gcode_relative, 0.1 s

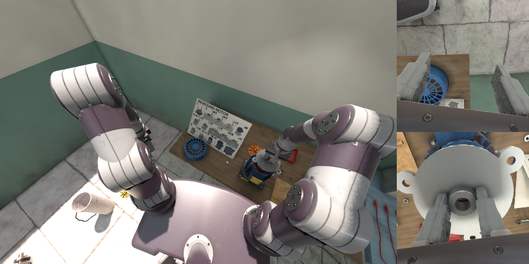R 386 -264 258, 1 0 -100, 29 96 0, 35. L 269 378 297, 1 0 -100, 47 88 0, 80. Base. Camera 11 20 914, 55 16 -82, 27 -96 0

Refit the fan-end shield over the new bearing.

T1 G91 G1 X0.2 Y-0.1 Z-7.3 A0.0 B0.0 C0.0 S25.4
